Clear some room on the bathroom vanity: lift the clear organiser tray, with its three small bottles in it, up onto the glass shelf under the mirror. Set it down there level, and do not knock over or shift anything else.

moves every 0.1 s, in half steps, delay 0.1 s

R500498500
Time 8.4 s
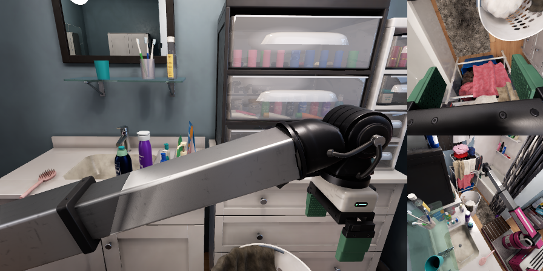C518 R556574330500600500499500600094e532532328

R492498512500504500500
R481496533503510499494
R464496559503516499500
R454496578503522499495
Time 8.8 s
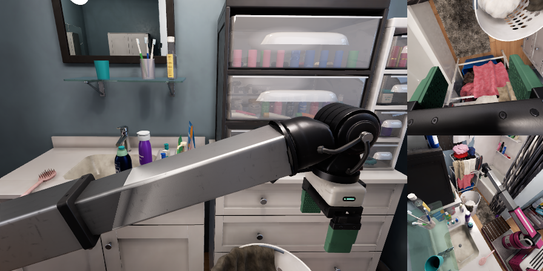C518 R553574335500600501504499600088e530532330

R447494588503526497500
R444494593505528498496
R443494595504528500500
R443494597504528500495
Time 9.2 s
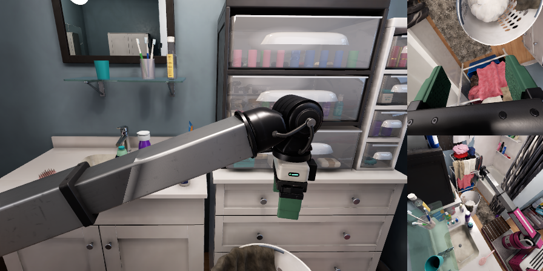C518 R541573354502600503523497597079e519532346

R441492596505528498500
R442492594507526499496
R442492594506526501500
R443494597505526502496
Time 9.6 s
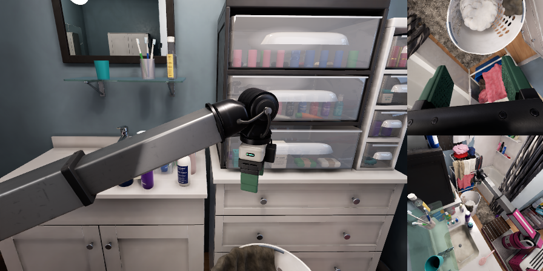C518 R529572375504600506542493590070e506531363

R441494596505526502500
R442494594506526501495
R440492593506526501500
R440492593507524503496
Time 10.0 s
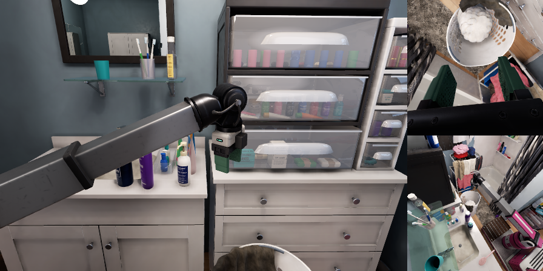C518 R516571396504600509559490580061e493530380

R440492593506524505500
R440492593506524505496
R440492593505524504500
R438492593505524504495
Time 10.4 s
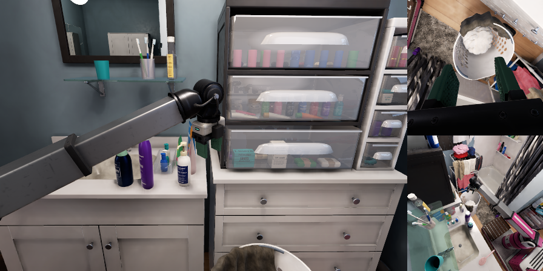C518 R502570416503599512573489567053e481529397

R437492594506524505500
R438492593506524505496
R439492591506524505500
R437492590506524507496
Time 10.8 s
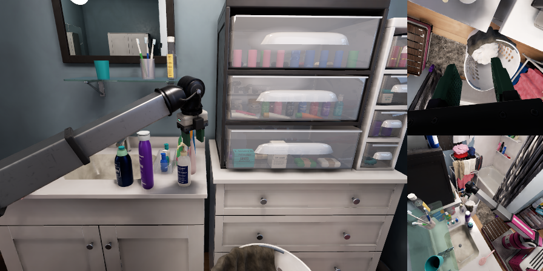C518 R488568436503599515585490553044e469528414

R436492592505524509500
R436492592505524509495
R436492592504524506500
R435492589503524508496
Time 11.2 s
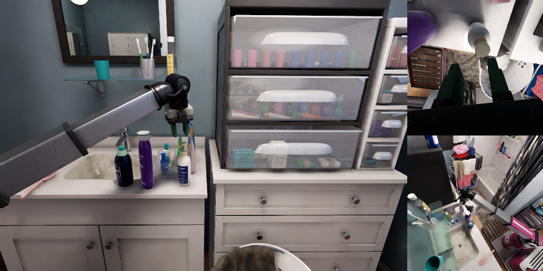C518 R474567456500598517593494536035e458527431

R435496589505522509500
R435502589503522508495
R437514590502522505500
R440528587501522503494
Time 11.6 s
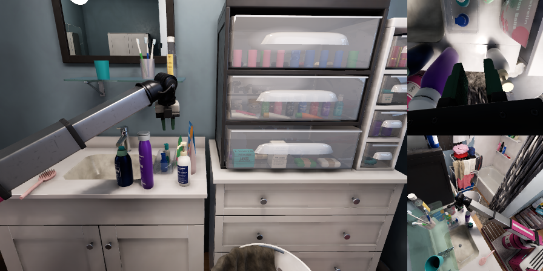C518 R460567476498598519598498519026e446527448

R444544580500520500500
R450558572498518499500
R457566560498514499500
R467566549499510497500
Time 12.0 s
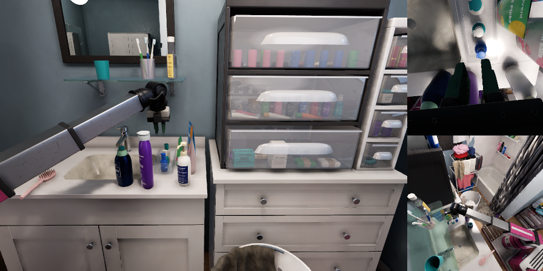C518 R448579493501598518600498505020e434536464

R477558531
R487548518500502500500
R494530508
hold
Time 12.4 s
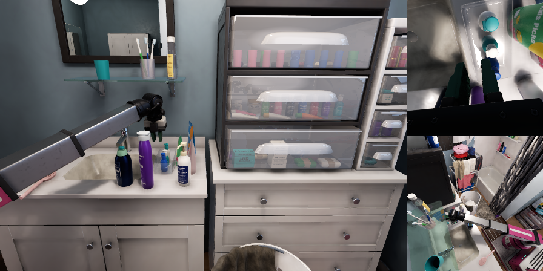C518 R444591500503598517600497501020e428548472

hold
hold
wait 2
R502496496
R502494495
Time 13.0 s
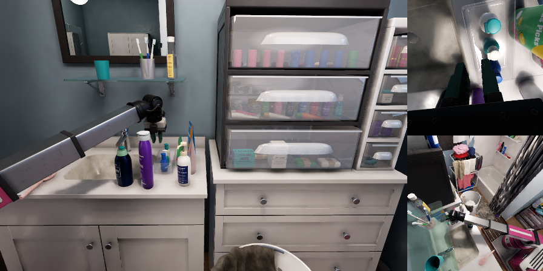C518 R443591500502598517600497501020e427549472

hold
hold
hold
R496516498
R493534497
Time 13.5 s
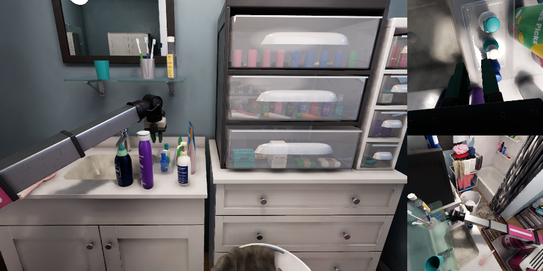C518 R443591499502598517600497501020e427549472

R490550493
R490556493
R494556495
R497550497
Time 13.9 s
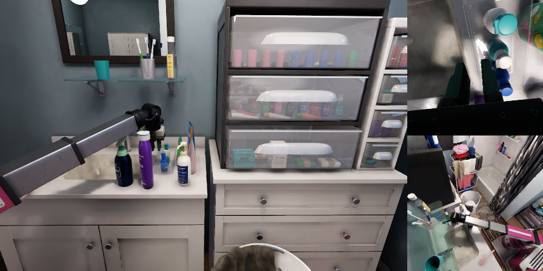C518 R441603499502598517600497501020e425558471

R501542498
R501532498
R501524498
R501518498
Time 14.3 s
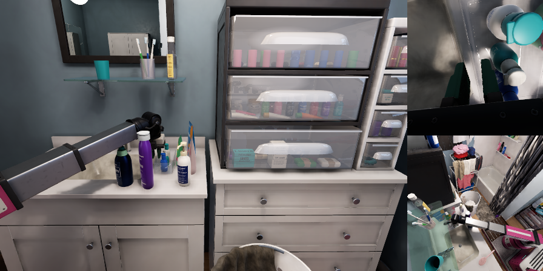C518 R441612499502598517600497501020e425567470

hold
hold
hold
R501498498500500500480
hold
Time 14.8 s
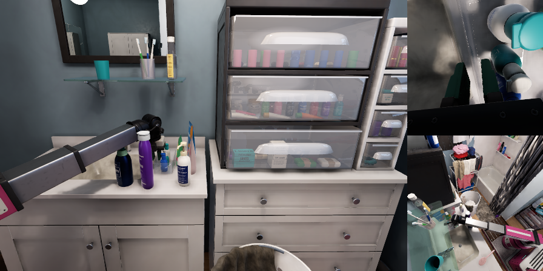C518 R441613499502598517600497501020e425569470

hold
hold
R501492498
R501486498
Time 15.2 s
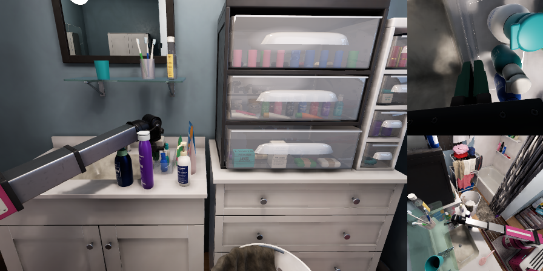C518 R441614499502598517600498501003e425569470

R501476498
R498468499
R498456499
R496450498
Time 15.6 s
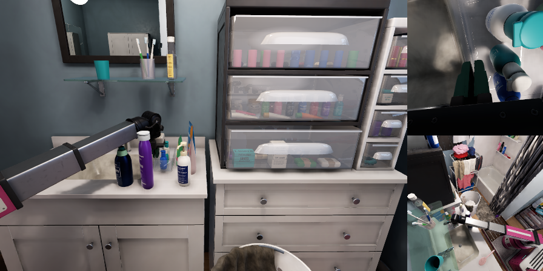C518 R441609499502598517600498501007e425566471

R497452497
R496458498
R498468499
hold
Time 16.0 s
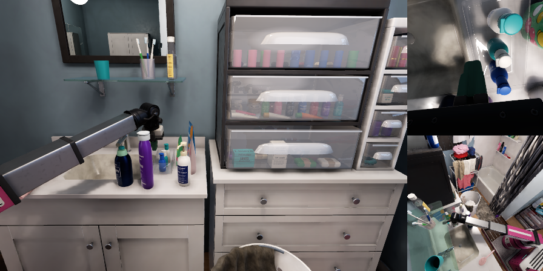C518 R440600499503598517600497501000e424557471

hold
R501498498500500500518
R500500496500498500500
R500504491502496501500
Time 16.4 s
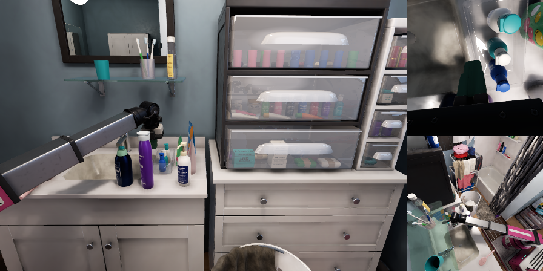C518 R440599499503598517600497502000e424556471

R500510491
R500516491500498500500
R499528493
R500538496
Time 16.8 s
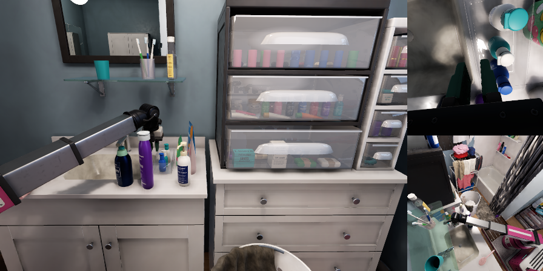C518 R439602497502598517600497504018e424558469

R501542498
R502540501
R501530498
R501520498
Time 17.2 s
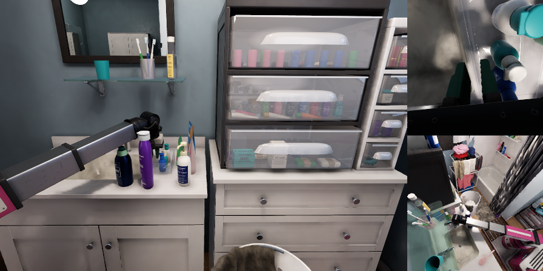C518 R439611497502598517600497504018e423566469

R501510498
hold
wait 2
R501498498500500500482
hold
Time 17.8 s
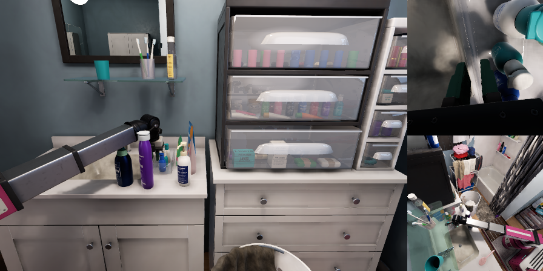C518 R439613497502598517600497504018e423569469

hold
hold
R501492498
R501486498
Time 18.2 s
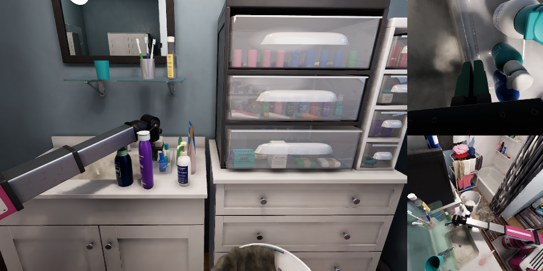C518 R439614497502598517600498503002e423569469

R501476498
R499468497
R499458497
R496450498
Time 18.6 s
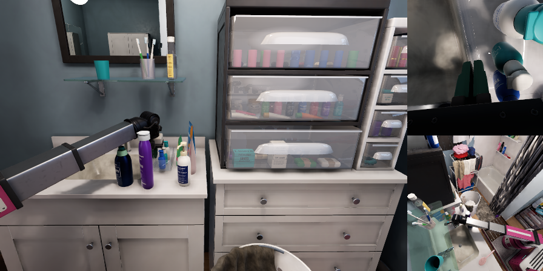C518 R439609497502598517600498504002e423566469

R496448498
R496452498
R499464497
R499480497
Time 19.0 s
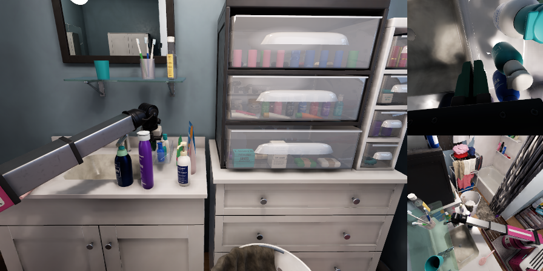C518 R438599497502598517600498504002e423557469

R501492498
hold
hold
R486478496
R472460494
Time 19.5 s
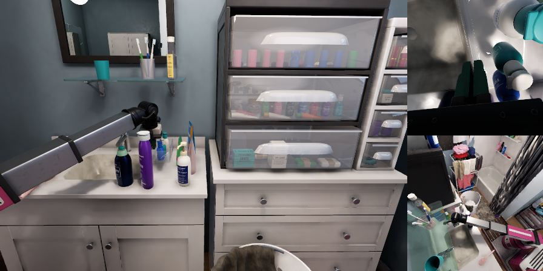C518 R438598497502598517600498504002e423556469

R456444491
R446434488
R434424481
R427424473
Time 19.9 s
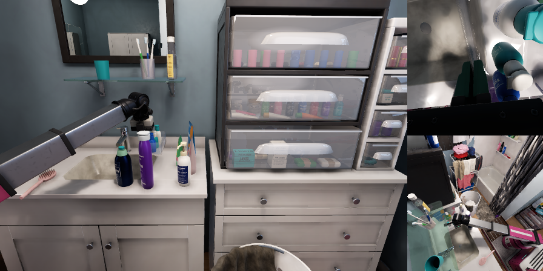C518 R428586495502598517600497504002e414547467

R423428462501502498500
R421430455
R422432454502502501500
R425432453
